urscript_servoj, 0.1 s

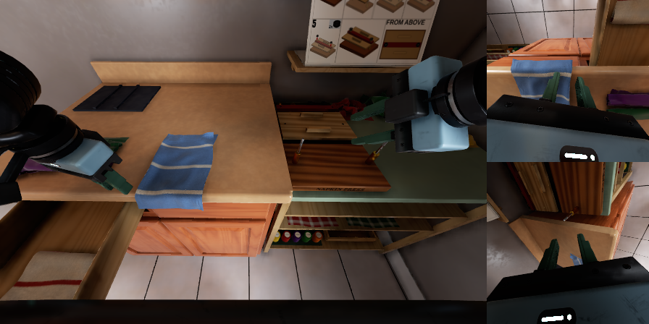R joints 138 65 -78 136 83 -80 -21, 461 -222 1068, 60 20 -77, -79 1 -61, 37. L joints 109 62 -58 132 98 -105 54, 393 261 975, 8 -6 -99, 26 96 -3, 31. Torso joints 359. Base. Head 0 49. Camera 209 0 1257, 66 0 -75, 0 -100 0
servoj([2.4073, 1.1382, -1.3692, 2.3653, 1.4553, -1.3981, -0.3588]) # right
rq_move(170) # right
servoj([1.9065, 1.0763, -1.0080, 2.2982, 1.7050, -1.8395, 0.9456]) # left
rq_move(183) # left
set_torso([0.359])
set_base([0.000, 0.000, 0.0000])
set_head([0.0007, 0.8484])

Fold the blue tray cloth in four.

servoj([1.9168, 1.0780, -0.9973, 2.2983, 1.7145, -1.8464, 0.9223]) # left
set_head([0.0027, 0.8480])
